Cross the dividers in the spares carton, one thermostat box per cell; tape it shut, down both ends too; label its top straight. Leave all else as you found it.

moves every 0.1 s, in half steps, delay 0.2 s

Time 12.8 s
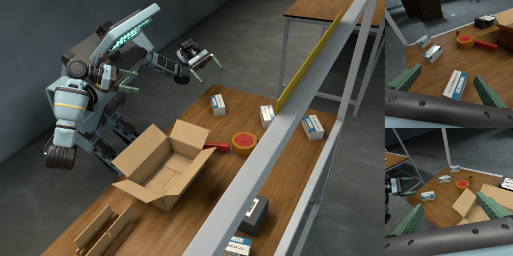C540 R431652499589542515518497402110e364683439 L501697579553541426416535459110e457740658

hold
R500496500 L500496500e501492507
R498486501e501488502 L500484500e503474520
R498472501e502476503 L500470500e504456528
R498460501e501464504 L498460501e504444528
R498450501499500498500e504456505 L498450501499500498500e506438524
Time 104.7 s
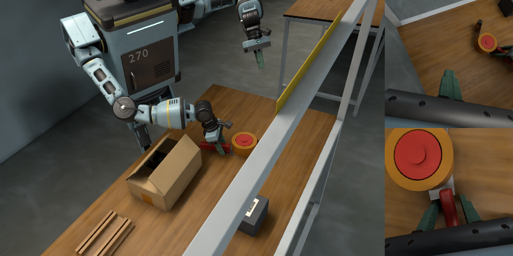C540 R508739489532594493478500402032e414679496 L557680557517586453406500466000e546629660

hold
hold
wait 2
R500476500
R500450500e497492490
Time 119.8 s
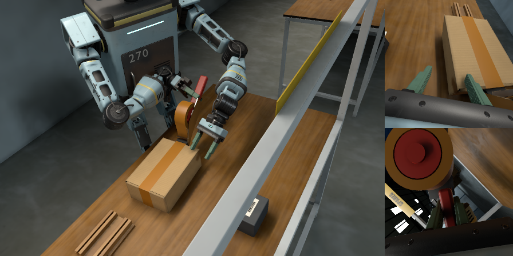C540 R487687514569517430526585546022e402683491 L482714462446564446429500570070e528665566

R498524491
R498524491
R497524492
R492512486500502500500
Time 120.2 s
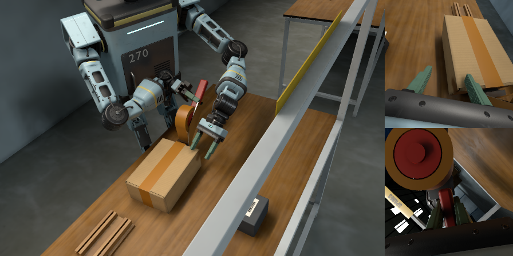C540 R487693513569517430526585546022e400685492 L482714462446564446429499570070e528665566

R487496477506502495500
R481476466517502489500
R476462456526502485500e456482466
R471458449529502482500e445478462
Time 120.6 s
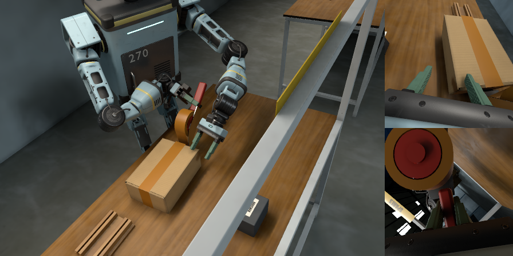C540 R484693509570520431531578554022e394685490 L482714462446564446429499570070e528665566

R471462449531500481500e440480465
R474472457523500484500e446484473
R480480465514502489500
R489488476506502495500
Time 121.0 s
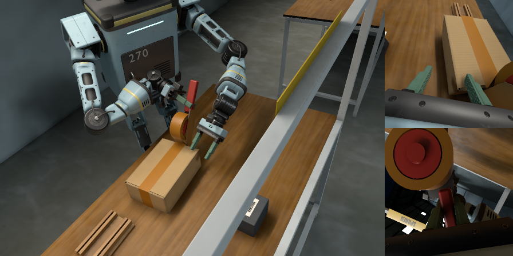C540 R479685500574527438540556572022e382681483 L482714462445564446429499570070e528665566

hold
hold
hold
R512498516492502503500 L517478502
R525492539 L538446506
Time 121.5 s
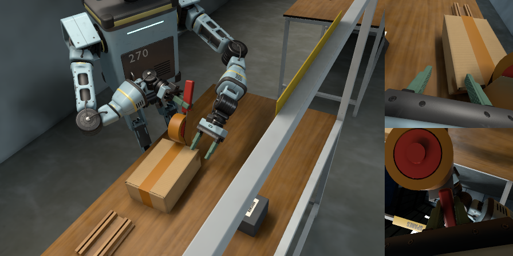C540 R477684497574528439542550575022e378681481 L482714462446564446429499570070e528665566

R534472557494500502500 L558418519502496499500
R533452558494500502500e581498523 L572416540503488500500
R523420543e580478512 L577436567506478498500
R515396526e575466505 L577464590509468498500
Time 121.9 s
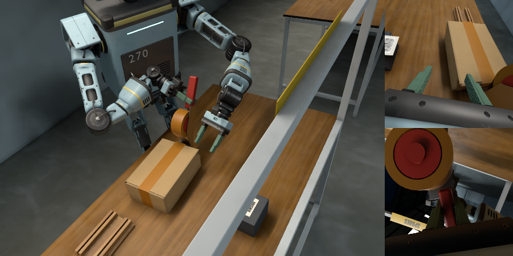C540 R483680506573527438542554573022e393683487 L492701465448565445427499568070e538656573

R511404517e562464502 L577476602510464497500
R507434512e545472503 L575482606510464497500
R502464506e523484500 L575482606510462497500
Re507494499 L575484606512462499500
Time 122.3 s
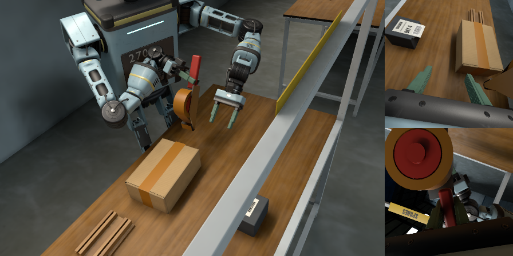C540 R486660512573527437542554573022e407676488 L509692485463569438413497549070e552647596

R500498500 L575480606512464499500
L576482608512464499500
L576482608510462497500
L577482610510462497500
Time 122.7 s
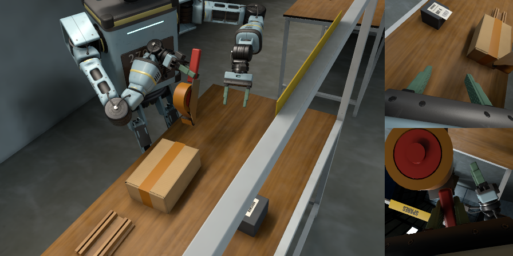C540 R486658512573527437542554573022e407675488 L523689506480574436403496525070e556642615

L576482608512462499500
L576482608512462499500
L576482611510464497500
L572482606510466497500
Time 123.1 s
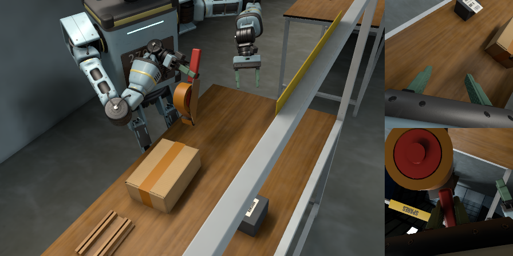C540 R486658512573527437542554573022e407675488 L542684534502580440400497492070e552634646

L558486584509472498500
L540490558507480499500
L520496530504490499500
hold
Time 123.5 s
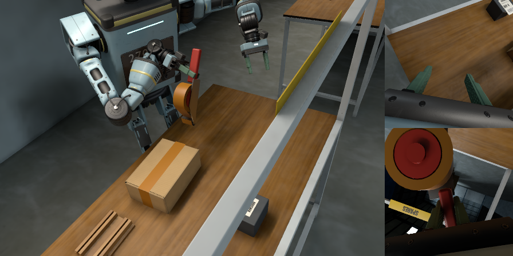C540 R486658512573527437542554573022e407675488 L555680554517583447405499469070e545629661

hold
hold
R502506499490490510500 L500500500
R505514494480478520500
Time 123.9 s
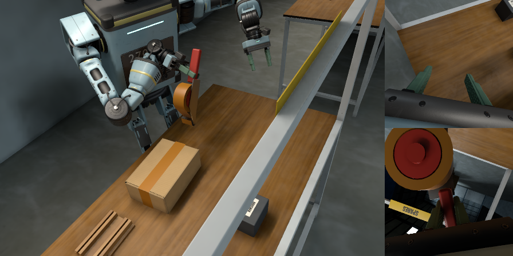C540 R486658512573527437542554573022e407676488 L557680557519584449406500466070e545629662

R506522488474468528500
R506528488467462533500
R507530489464460535500e454450450
R505532491465460537500e459442453
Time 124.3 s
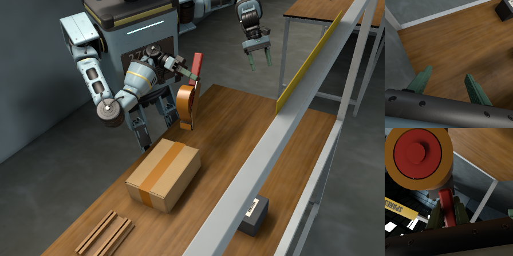C540 R488663510581531450514573567022e399670480 L557680557519584449406500466070e545629662

R504532489467460539500
R503532488467460539500
R500534487465460537500
R497534490465460537500
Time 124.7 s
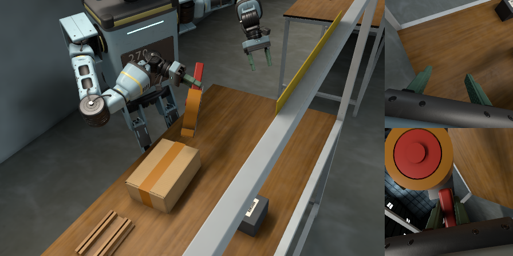C540 R489670508583544467473585545022e390658471 L557680557519584449406500466070e545629662

R497534490467460539500
R497534490468460537500
R494536489468460537500
R491536489467458539500e509434493
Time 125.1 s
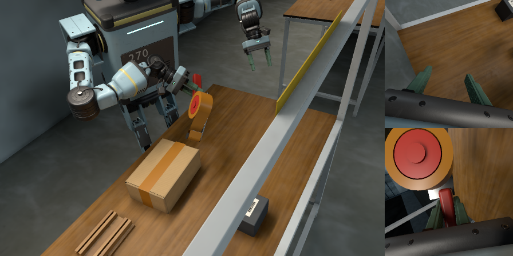C540 R489678505577561480440579511022e387645467 L557680557519584449406500466070e545629662

R491536489468458537500e518436497
R490536487468458537500e523444500
R489538489468458537500e528452504
R489534489469458535500e532456508
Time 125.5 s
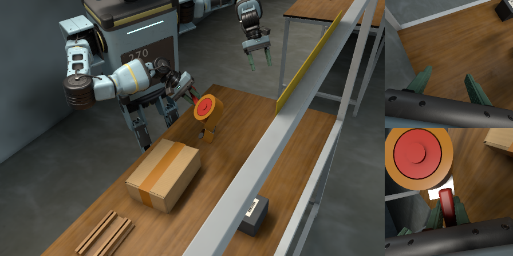C540 R487687503562578488423557473022e391632466 L557680557518584449406500466070e545629662

R486534488470458536500e534462511
R485536487470456536500e535468513
R486534488471456535500e538474516
R486532488473460531500e538480516
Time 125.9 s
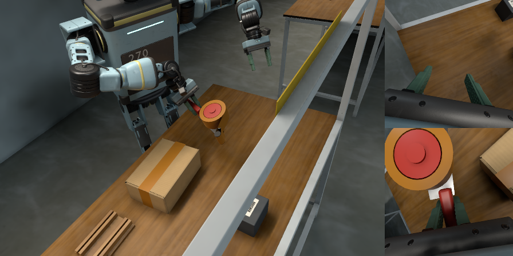C540 R484695500541590487426525438022e399623469 L557680557519584449406500466070e545629662

R488524491478468524500e530486512
R492516493485478517500e520492510
R496504495e508494504
R500498500e500498500
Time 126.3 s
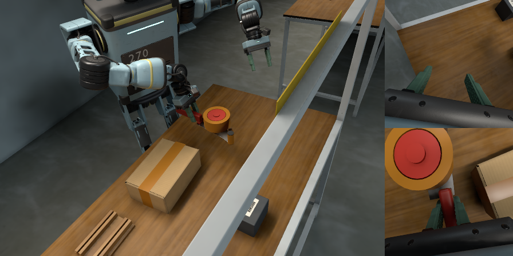C540 R482702498526595481441500419022e406621472 L557680557518584449406500466070e545629662

R498500501499500496500e496500498
hold
hold
hold
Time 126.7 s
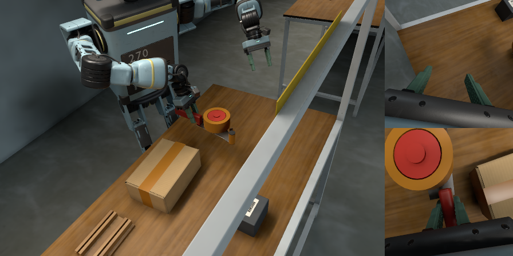C540 R481702498526595481442499418022e406620472 L557680557519584449406500466070e545629662

B503496507
B509490519
B515483532
B521477543
